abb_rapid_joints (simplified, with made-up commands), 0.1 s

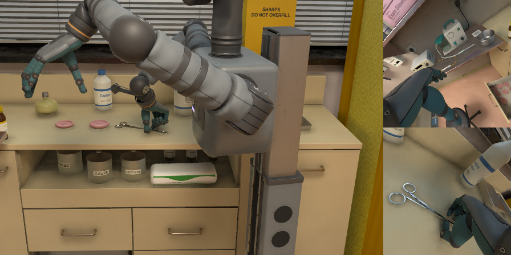R joints 41 108 -77 130 62 -90 158, 165 -464 -5, 0 -1 -100, -58 -82 1, 5, tips 17 32 106, 18 61 107, 6 43 74, -10 40 66, -22 39 60. L joints 123 11 -89 92 86 -91 81, 439 -45 277, 0 0 -100, -100 0 0, 96, tips 15 12 123, 21 -106 124, 4 -106 125, -13 -107 122, -28 -104 102. Torso joints 649. Camera 358 1012 569, -21 -91 -35, -98 21 2
T_ROB_R: MoveAbsJ [40.7,108.1,-76.6,130.3,61.6,-89.5,158.4], v10, fine, tool0;
T_ROB_R: g_MoveTo 4.9;
T_ROB_R: Set_thumb [17.4,32.5,105.7];
T_ROB_R: Set_index [18.2,61.2,106.8];
T_ROB_R: Set_middle [6.1,43.5,74.2];
T_ROB_R: Set_ring [-10.0,40.0,66.4];
T_ROB_R: Set_little [-21.7,39.0,59.9];
T_ROB_L: MoveAbsJ [123.4,11.4,-88.7,92.0,86.5,-90.8,80.5], v10, fine, tool0;
T_ROB_L: g_MoveTo 96.0;
T_ROB_L: Set_thumb [15.0,11.9,123.1];
T_ROB_L: Set_index [21.1,-105.6,124.2];
T_ROB_L: Set_middle [4.0,-106.2,125.3];
T_ROB_L: Set_ring [-12.6,-106.9,121.5];
T_ROB_L: Set_little [-28.2,-104.3,102.2];
Set_torso [649.4];

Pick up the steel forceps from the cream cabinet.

T_ROB_R: MoveAbsJ [40.7,107.9,-76.8,130.0,61.6,-89.1,158.2], v20, fine, tool0;
T_ROB_R: g_MoveTo 0.0;
T_ROB_R: Set_thumb [17.4,36.5,106.7];
T_ROB_R: Set_index [18.2,57.2,107.8];
T_ROB_R: Set_middle [6.1,43.6,74.5];
T_ROB_R: Set_ring [-10.0,40.0,66.5];
T_ROB_R: Set_little [-21.5,39.0,60.0];
T_ROB_L: MoveAbsJ [123.4,11.4,-88.7,91.8,86.5,-90.8,80.4], v10, fine, tool0;
